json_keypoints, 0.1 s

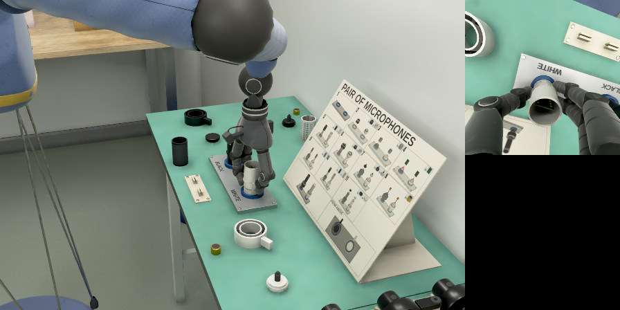R 624 -324 848, 0 1 -100, -15 99 1, 34, tips 0 -28 176, 15 28 178, -15 28 178. Base. Camera 137 -1417 1576, 32 82 -48, 93 -37 0
{"arm": {"points": [625.0, -325.2, 967.6, 628.4, -351.1, 847.4, 620.4, -297.8, 847.8], "thumb": [0.0, -28.3, 176.2], "index": [15.2, 27.6, 177.9], "middle": [-15.2, 28.4, 177.6]}, "base": [0.0, 0.0, 0.000]}

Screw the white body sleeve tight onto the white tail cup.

{"arm": {"points": [623.9, -325.0, 967.1, 618.5, -342.8, 847.0, 628.6, -305.1, 847.3], "thumb": [0.0, -20.5, 174.0], "index": [15.2, 21.7, 176.4], "middle": [-15.2, 22.4, 176.2]}}
